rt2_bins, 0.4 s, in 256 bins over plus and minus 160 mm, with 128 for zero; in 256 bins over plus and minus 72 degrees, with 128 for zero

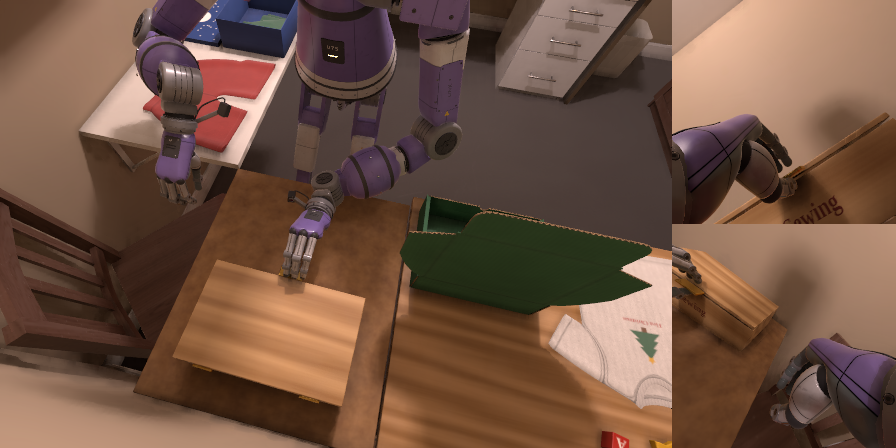R 401 -224 902, 7 0 -100, 100 0 7, 22, tips 15 28 124, 21 65 125, 4 65 125, -12 66 122. L 514 35 880, 91 -2 -41, -41 1 -91, 16, tips 15 -31 124, 21 -62 126, 4 -63 125, -12 -63 121. Base. Camera 733 158 1527, -47 -8 -88, -24 97 3

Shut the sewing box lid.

0 128 128 128 128 128 128 196 128 128 128 128 128 128 128 128 128 128 128 128 127 128 117 128 126 128 212 128 128 128 128 128 128 128 128 128 128 128 128 128 128 128
